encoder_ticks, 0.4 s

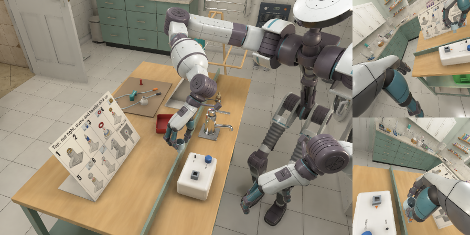R joints 135 50 -114 118 -123 71 -90, 728 -185 198, 2 1 -100, 97 -22 2, 30, tips 21 33 153, 34 84 155, 9 84 154. L joints 97 57 -61 107 75 -69 13, 752 229 231, 0 0 -100, -83 56 0, 119, tips 22 14 152, 30 -130 154, 6 -130 154. Torso joints 447. Base. Camera 1320 396 985, -55 -56 -62, -72 70 0
3583,2616,751,3391,644,2852,1022,30,21,33,153,34,84,155,9,84,154,3146,2696,1355,3264,2901,1268,2192,119,22,14,152,30,-130,154,6,-130,154,447,0,0,2048

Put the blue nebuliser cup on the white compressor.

3557,2523,768,3351,647,2788,977,15,24,61,144,32,69,150,8,70,149,3149,2697,1352,3263,2902,1270,2192,119,22,14,152,30,-130,154,6,-130,154,446,0,0,2048
